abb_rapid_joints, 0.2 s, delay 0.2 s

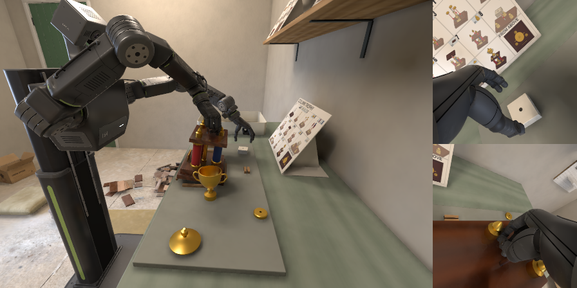R joints 129 -3 -124 90 101 -81 126, 509 15 198, 1 0 -100, 70 -72 0, 0, tips 17 48 96, 20 55 107, 4 34 99, -8 34 54, -18 33 49. L joints 104 43 -124 82 86 -34 37, 644 239 83, -1 -8 -100, -99 16 -1, 63, tips 12 -1 105, 20 -77 105, 5 -77 106, -8 -34 56, -18 -33 50. Torso joints 672. Base. Camera 567 -709 440, -6 93 -37, 100 6 0
T_ROB_R: MoveAbsJ [129.0,-3.4,-124.1,90.0,101.5,-81.3,126.3], vmax, fine, tool0;
T_ROB_R: g_MoveTo 0.0;
T_ROB_R: Set_thumb [17.2,47.9,95.9];
T_ROB_R: Set_index [19.6,54.7,106.9];
T_ROB_R: Set_middle [4.2,34.1,98.8];
T_ROB_R: Set_ring [-7.9,33.9,54.0];
T_ROB_R: Set_little [-18.2,32.9,48.9];
T_ROB_L: MoveAbsJ [104.4,43.4,-123.6,81.6,86.4,-33.7,36.6], vmax, fine, tool0;
T_ROB_L: g_MoveTo 63.4;
T_ROB_L: Set_thumb [12.5,-1.2,104.7];
T_ROB_L: Set_index [19.6,-77.3,105.4];
T_ROB_L: Set_middle [4.9,-77.2,105.6];
T_ROB_L: Set_ring [-8.0,-33.9,55.7];
T_ROB_L: Set_little [-18.2,-33.0,49.9];
Set_torso [672.3];
Set_base [0.0,0.0,0.0];

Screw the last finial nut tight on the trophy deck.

T_ROB_R: MoveAbsJ [128.8,-3.5,-124.1,90.7,101.3,-81.0,126.7], vmax, fine, tool0;
T_ROB_R: g_MoveTo 2.1;
T_ROB_R: Set_thumb [13.1,30.6,104.1];
T_ROB_R: Set_index [19.0,42.3,103.5];
T_ROB_R: Set_middle [5.2,47.9,105.1];
T_ROB_R: Set_ring [-8.0,33.7,55.1];
T_ROB_R: Set_little [-17.3,33.3,49.7];
T_ROB_L: MoveAbsJ [104.2,43.4,-123.4,81.2,86.9,-33.7,36.0], vmax, fine, tool0;
T_ROB_L: g_MoveTo 63.2;
T_ROB_L: Set_thumb [12.5,-1.3,104.7];
T_ROB_L: Set_index [19.6,-77.5,105.4];
T_ROB_L: Set_middle [4.9,-76.6,105.6];
T_ROB_L: Set_ring [-8.0,-34.0,54.8];
T_ROB_L: Set_little [-17.3,-33.3,49.8];
Set_base [0.0,-0.3,-0.1];
